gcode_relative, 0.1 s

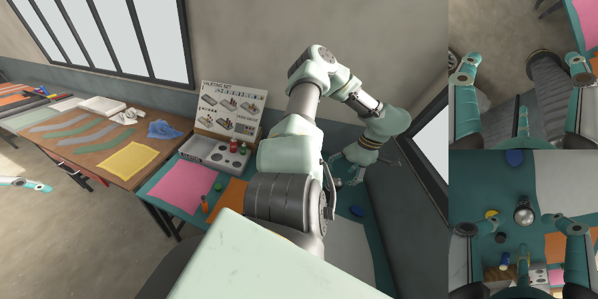R -157 -641 195, -1 0 -100, 62 79 0, 70, tips 0 -43 147, 37 21 146, -37 21 147. L 550 46 348, 0 0 -100, 0 -100 0, 142, tips 0 82 147, 71 -41 147, -71 -41 147. Base. Head -60 42. Camera 66 -76 665, 37 -64 -67, -87 -50 0

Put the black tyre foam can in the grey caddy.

T1 G91 G1 X0.5 Y-0.1 Z-3.6 A0.0 B0.0 C0.0 S68.8
T1 M100 (thumb) 0.0 1.1 0.0
T1 M100 (index) -1.1 -0.6 0.0
T1 M100 (middle) 1.1 -0.6 0.0
